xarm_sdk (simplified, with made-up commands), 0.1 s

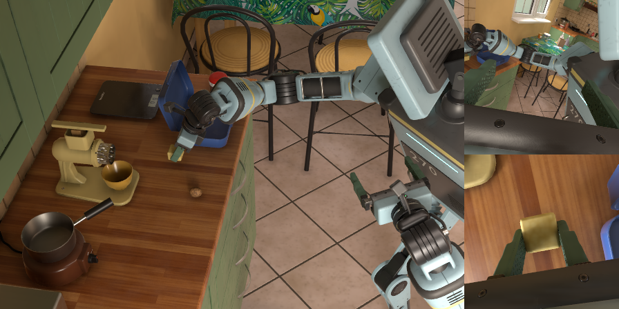R 559 -576 49, 32 -32 -89, -72 -70 -1, 39. L 406 70 408, -35 -93 -7, -93 34 11, 110. Camera 1207 772 1484, -38 -61 -70, -82 56 -4
right.set_servo_cartesian([558.7, -575.6, 49.2, -179.7, -27.1, -46.1])
right.set_gripper_position(305)
left.set_servo_cartesian([406.4, 70.2, 407.7, 121.7, -82.4, -52.1])
left.set_gripper_position(850)

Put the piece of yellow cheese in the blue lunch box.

right.set_servo_cartesian([534.6, -586.7, 84.7, -179.7, -26.6, -44.6])
right.set_gripper_position(286)
left.set_servo_cartesian([406.1, 70.4, 407.7, 121.8, -82.4, -52.1])
